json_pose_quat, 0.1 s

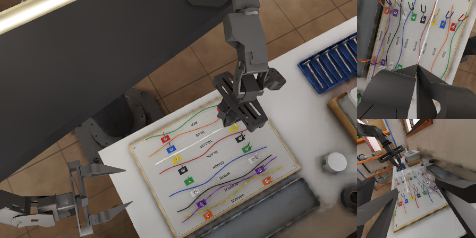R 443 -106 982, 39 89 -25, 91 -40 -2, 66. L 468 178 928, 13 -26 -96, -98 13 -17, 1. Camera 578 -54 1692, -24 18 -95, 63 78 -1
{"right": {"position": [0.443, -0.106, 0.982], "rotation": [0.341, -0.665, -0.427, -0.509], "gripper": 0.066}, "left": {"position": [0.468, 0.178, 0.928], "rotation": [0.035, 0.644, -0.751, 0.145], "gripper": 0.001}}

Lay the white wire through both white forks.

{"right": {"position": [0.444, -0.106, 0.982]}, "left": {"position": [0.491, 0.172, 0.925], "rotation": [-0.002, 0.644, -0.742, 0.187], "gripper": 0.000}}
